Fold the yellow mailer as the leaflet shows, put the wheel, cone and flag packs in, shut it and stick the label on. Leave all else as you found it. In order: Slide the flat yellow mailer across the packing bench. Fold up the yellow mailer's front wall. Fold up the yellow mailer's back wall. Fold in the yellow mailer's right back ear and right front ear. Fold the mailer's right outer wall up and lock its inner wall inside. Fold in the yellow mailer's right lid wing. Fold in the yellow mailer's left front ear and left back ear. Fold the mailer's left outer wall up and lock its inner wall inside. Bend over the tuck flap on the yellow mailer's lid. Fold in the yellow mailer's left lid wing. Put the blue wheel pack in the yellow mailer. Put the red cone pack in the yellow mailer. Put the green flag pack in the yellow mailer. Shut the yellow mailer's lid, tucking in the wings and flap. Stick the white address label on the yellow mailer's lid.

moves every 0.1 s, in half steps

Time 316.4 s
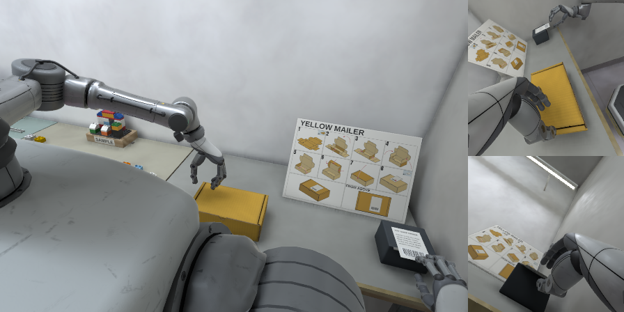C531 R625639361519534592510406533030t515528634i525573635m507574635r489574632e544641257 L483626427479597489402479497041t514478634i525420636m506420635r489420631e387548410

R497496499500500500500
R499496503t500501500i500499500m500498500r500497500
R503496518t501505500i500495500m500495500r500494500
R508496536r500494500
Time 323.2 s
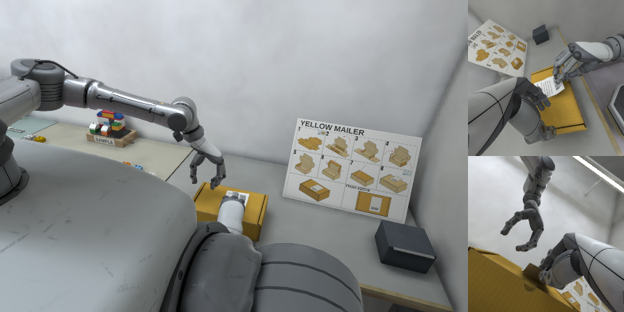C531 R505634409515551584514414550000t517543634i525555636m507556636r489554631e542644279 L483626427480597489402479497041t514478634i525420636m506420635r489420631e387548410

R499508498t496510496e505498507
Rt496510497e503500503
Rt496510497
Rt496510496
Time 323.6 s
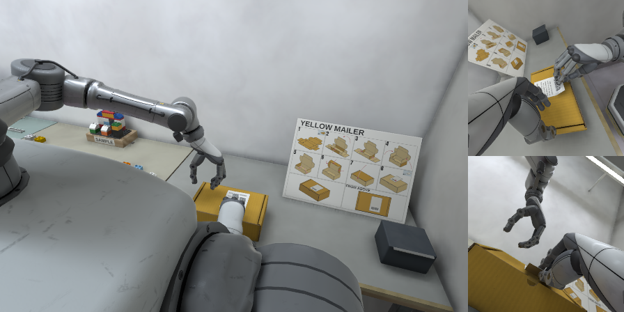C531 R505635409515554583514416552000t517543634i525555636m507556636r489555631e543644279 L483626427480597489402479497041t514478634i525420636m506420635r489420631e387548410

Rt498505498i499497499m500498499 L520504492
R500496500t500500499i500499500m500499500 L557512482
R501492502t500499500i500501500m500501500r500501500 L586522473e582518506
R503488503 L595530473e591522503
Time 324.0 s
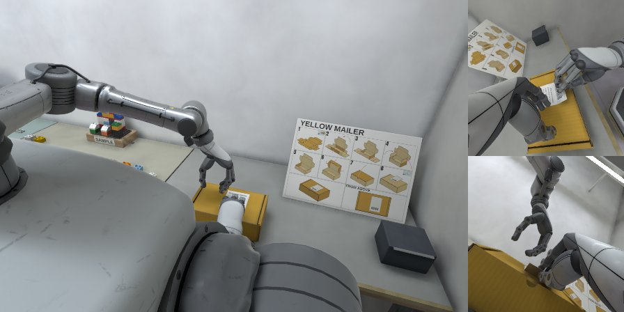C531 R505635409515554583514416552000t517541634i525555636m507556636r489555631e543644280 L493628424479597488402479497041t514478634i525420636m506420635r489420631e396551411

R503486501t500499500i500502500m500502500r500502500 L575532477
R501486502i500502500m500502500r500502500 L535532486
R498488501t499495500i500505500m500506500r500505500 L507530495
R496492501t498490500i500511500m500510500r500510500 L496528500
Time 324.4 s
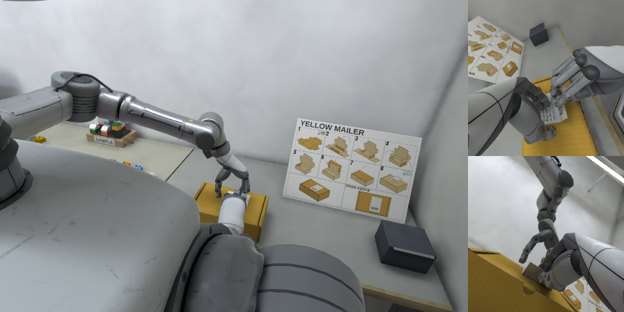C531 R506633410515554583514416552004t517539634i525558635m507559635r489558631e544643281 L503635421479597489402479497041t514478634i525420636m506421634r489420631e406555411

Rt498487500i500512500m500511500r500510500 L496524500
Rt498489500r500509500 Li500499500
Rt499492500 L493522498i500498500m500496502r500497501
Li500497500
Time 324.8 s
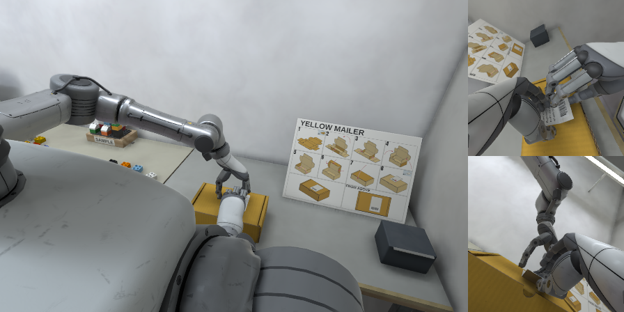C531 R506632410515554583514416552027t515527634i525569635m507570635r489569631e544643282 L503635421481598490402481497038t514478634i525423635m506424633r489422630e406557411

Rt500498500 Li500496501m500494503r500496501
Li500495501r500495502
R501500497t500501500 Lm500493504r500494502
R499500492t500501500 Li500494501m500492504
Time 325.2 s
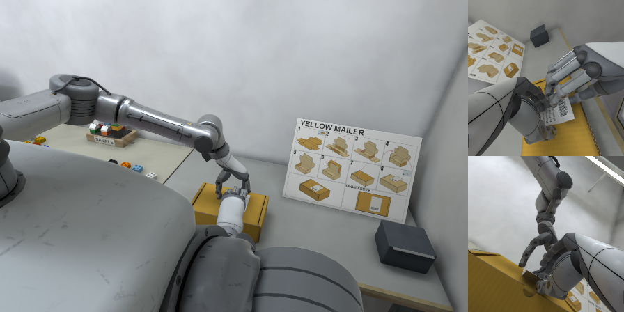C531 R506632410515554583514416552029t514524634i525570636m507570635r489570631e544643282 L503635421482598490402481497038t514478634i525423635m506424633r489423631e405557411

R497500486t500502500 Lm500491504r500493502
R495498483t500503500 Li500494501m500490504
R495496481t500503500 Li500493501r500492502
R494494479 Lm500489505
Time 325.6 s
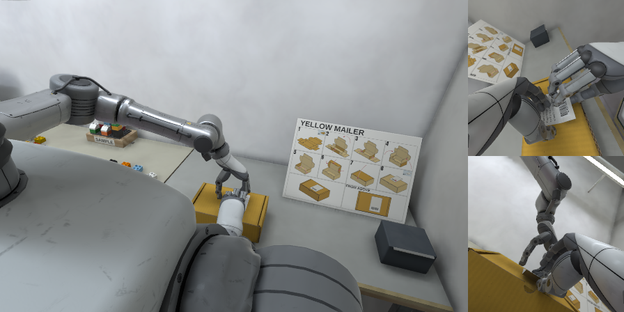C531 R505633408515554583514416552027t515527635i525570636m507570635r489570631e544644280 L503635421482598490402482498039t514478634i525422635m507424634r489422631e405556411

R492494475498498501500t500502500e497498482 Lm500488505r500491502
R492494473t500502499e496498480 Li500493501
R492494473t500502499e497500482 Lm499487505r499491502
R490494476e499500486 Li500494501m499486505
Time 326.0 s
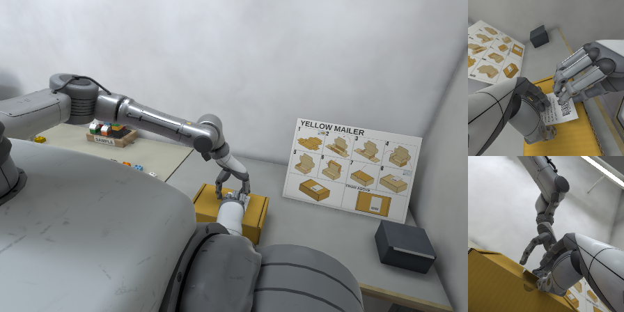C531 R505633405515554583514416552026t515527635i525570636m507570635r489570631e543644277 L503635421482598490402482498040t514478634i525420635m507423634r490420631e405556411

R492494480t501503499e500500489 L493522503m499485505r498492502
Rt500501500e501500497
Rt500501500 Li500497501m499485504r499493501
Rt500501500
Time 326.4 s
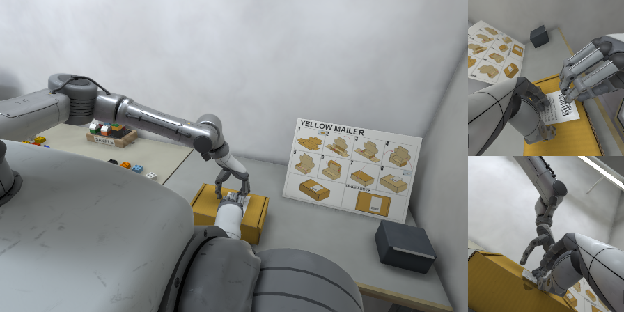C531 R504632402514554583514416552024t515530634i525570636m507570635r489570631e543644275 L503635421482598490402482497041t514478634i525418636m507422635r489419632e405556411

Rt500501500 Li500498501m499484504
R500500500
Li500498500m499484504r499494500
R501502502 Li500499500r499495500
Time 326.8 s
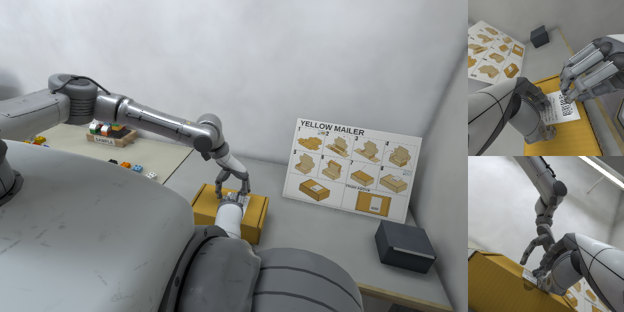C531 R504632402514554583514416552023t515531634i525570636m507570635r489570631e543644275 L503635421482598490402482497042t514478634i525419636m506421635r488418632e405556411

Lm499484504
Li500499500r500497501
Lm499483504r500498501
Li500500499
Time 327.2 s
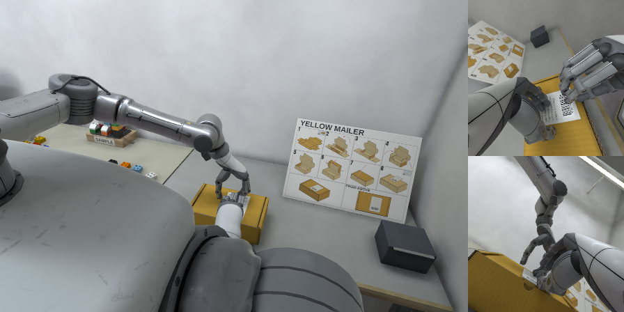C531 R504632402514554583514416552023t515531634i525570636m507570635r489570631e543644275 L503635421482598490402482498041t514478634i525419636m506422635r488417631e405556411

R502494499t500498500i500502500m500502500r500502501 L493524498498500505500r500499501
R520468490t499495500i500506500m500505500r500506501 L496518491m499482504
R544442481t499492500i500509500m500508500r500509500 L502510484496502506500i500501500r500500501
R574438481t498490500i500510500m500510500r500511500 L520510490
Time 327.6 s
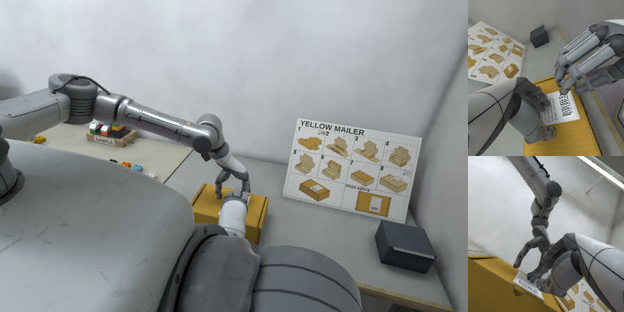C531 R508627401514554583514416553032t515527634i525575636m507575635r489576632e549642275 L503635421482598491402482498041t514478634i525419635m505421635r488418632e405556411

R599452489t498489500i500511500m500511500r500511500 L535510501m501482504r501500500
R613466498t498489500i500511500m500511500r500511500e594444489 L527508513r501499500
R615476508t498489500i500511500m500511500r500511500 L507510517m501481504
R613482514t498489500i500511500m500511500r500511500 L479510517
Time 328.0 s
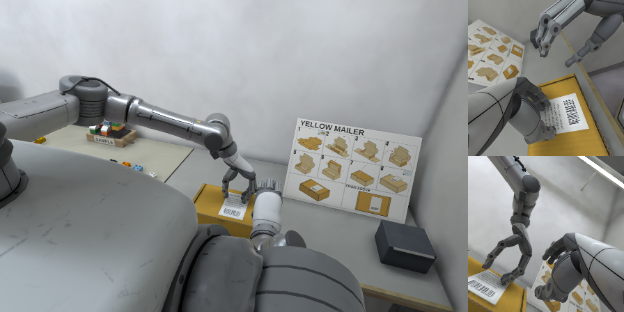C531 R530619400514554583514416553060t512513634i525589636m507589636r488590631e569630273 L509635422481598490402480499041t514478634i525420635m507420635r489418632e411557410

R612484516t498489500i500511500m500511500r500511500e576436485 L455510516r500501500
R614484516t498489500i500511500m499511500r500510500e566436483 L441512519
R605484515t498489500i500510500m499511500r500510500e556440484 L438518516m498493502
R566488510t498489500i500510500m500511500r500510500 L448522493m497503502
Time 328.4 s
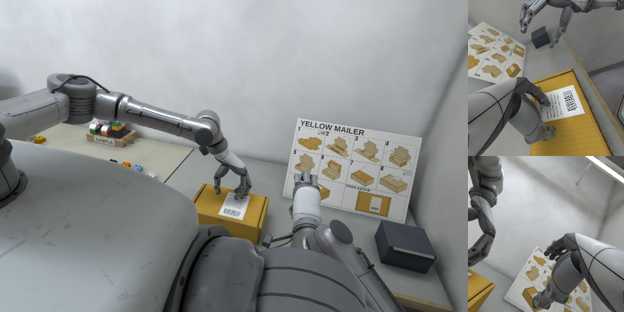C531 R553615402514554583514416553089t510499634i525604636m506603636r488604632e583616269 L501633425483598490402483500052t514478634i525420635m510398637r489419632e403556411

R523496504t499491499m500510500r500509500 L462524468m496509502e474496499
Ri500505499r500506500 L468524450m496515502e487494501
L470524441m498519501
R497498499 L471524438m500521500
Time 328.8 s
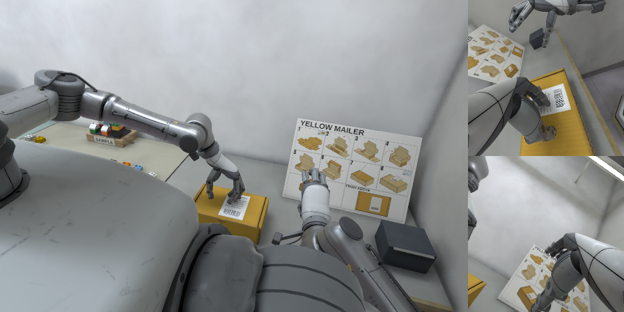C531 R556615403514554583514416553104t509490633i525611635m506613636r488613632e585615269 L496634418484598491401484498048t514478634i525420635m504407637r489419632e396555411

L477522442m501519499
L488518449m501513499
L502512456m501506500
L521510466m501501500
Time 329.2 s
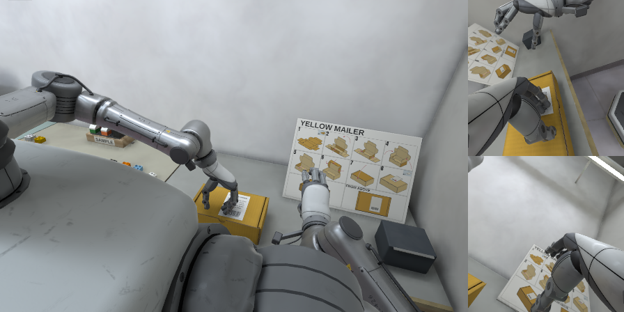C531 R556615403514554583514416553104t509490633i525610636m506613636r488613632e585615269 L495636408481598490402481498036t514478634i525422635m505428635r489422631e395556411

L539510474m501497501r500498500
L548508479m501495501r500496501
L547506482i500495501m501493501r500494501
L530506488m501491502
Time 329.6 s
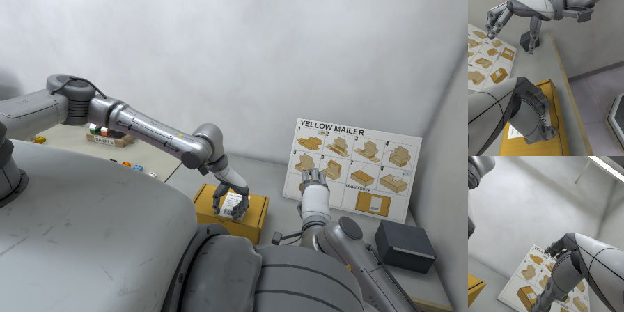C531 R556615403514554583514416553104t509490633i525610636m506613636r488613632e585615269 L503636404480597489402480499035t514478634i525424635m506428634r489424630e404557411

Li501494501m501490502r500493502
L499508496i501493501m501490502r500493502
Lm500489502r500492502
Li501494502m500489503
